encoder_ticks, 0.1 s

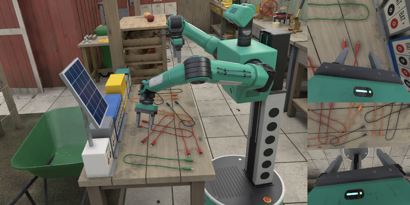R joints 123 40 -87 120 -56 98 -97, 403 -133 1171, 0 0 -100, 0 -100 0, 110. L joints 112 24 -126 96 86 -76 126, 652 188 920, 24 36 -90, 83 -55 0, 66. Torso joints 584. Base. Camera 687 1338 1610, -7 -90 -44, -99 12 -8
3449,2504,1059,3411,1414,3161,942,110,3323,2316,613,3139,3028,1181,3482,66,584,0,0,2048

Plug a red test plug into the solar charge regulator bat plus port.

3449,2504,1059,3411,1414,3161,942,110,3314,2319,617,3138,3019,1180,3484,26,584,0,0,2048
